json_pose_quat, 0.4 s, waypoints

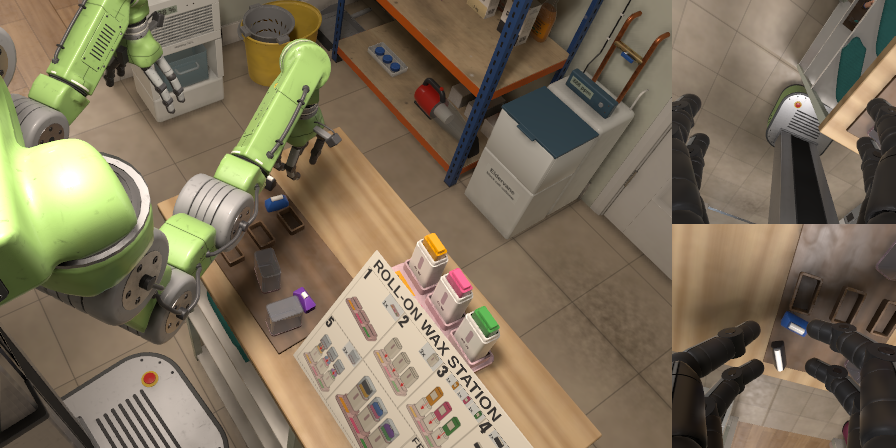R 548 27 168, 0 -1 -100, -97 -24 1, 36, tips 19 -26 147, 18 26 146, -18 26 146, -18 -26 147. L 392 348 195, 0 0 -100, 42 -91 0, 126, tips 18 74 147, 18 -74 147, -18 -74 147, -18 74 147. Base. Camera 14 -590 1133, 42 38 -82, 77 -63 10
{"right": {"position": [0.548, 0.027, 0.168], "rotation": [0.004, 0.788, -0.616, 0.001], "gripper": 0.036, "thumb": [0.019, -0.026, 0.147], "index": [0.018, 0.026, 0.146], "middle": [-0.018, 0.026, 0.146], "ring": [-0.018, -0.026, 0.147]}, "left": {"position": [0.392, 0.348, 0.195], "rotation": [0.001, -0.976, -0.218, -0.001], "gripper": 0.126, "thumb": [0.018, 0.074, 0.147], "index": [0.018, -0.074, 0.147], "middle": [-0.018, -0.074, 0.147], "ring": [-0.018, 0.074, 0.147]}, "base": [0.000, 0.000, 0.000]}

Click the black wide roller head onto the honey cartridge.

{"right": {"position": [0.537, 0.107, 0.117], "rotation": [-0.001, 0.811, -0.585, 0.000], "thumb": [0.019, -0.025, 0.147], "ring": [-0.018, -0.025, 0.147]}}
